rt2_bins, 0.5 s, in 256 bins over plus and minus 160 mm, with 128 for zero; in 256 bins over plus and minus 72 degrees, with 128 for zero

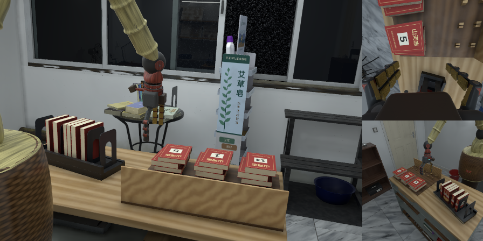R 596 -300 190, 20 4 -98, -98 7 -20, 128. Base. Camera -595 -602 588, 95 15 -27, 17 -98 5

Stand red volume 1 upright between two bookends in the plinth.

0 118 58 113 151 112 69 9 128 128 128
